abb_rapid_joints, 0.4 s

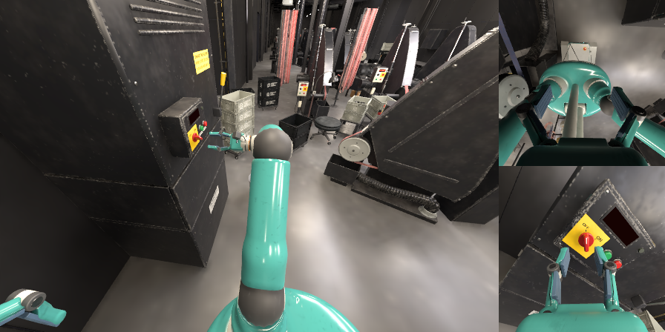R joints 88 15 93 91 88 8, 308 -665 1196, 100 0 0, 0 -70 71, 43. L joints -57 22 67 -11 107 55, 302 -37 1296, 0 0 -100, 0 -100 0, 96. Torso joints 567. Camera 72 -85 1555, 11 -77 -63, -99 -14 0
T_ROB_R: MoveAbsJ [87.8,14.5,92.6,90.5,87.8,7.6], vmax, fine, tool0;
T_ROB_R: g_MoveTo 43.2;
T_ROB_L: MoveAbsJ [-57.0,22.0,67.3,-11.3,107.3,55.2], vmax, fine, tool0;
T_ROB_L: g_MoveTo 96.0;
Set_torso [567.0];

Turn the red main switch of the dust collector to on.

T_ROB_R: MoveAbsJ [87.3,14.8,91.9,90.7,87.2,8.0], vmax, fine, tool0;
